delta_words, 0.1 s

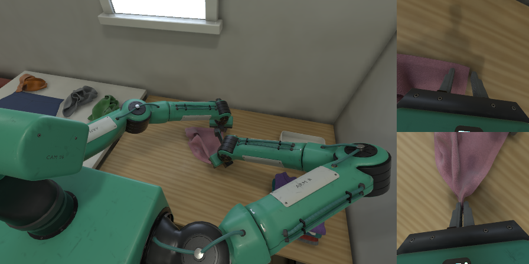R 48 808 491, -16 94 30, 86 -1 52, 4. L 74 847 712, 3 96 29, 99 0 -11, 36. Base. Camera 871, -4 77 64, 100 5 0

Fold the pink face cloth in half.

R right 0 tipaway 0 close 4 L down 2 tipaway 0 B500500500
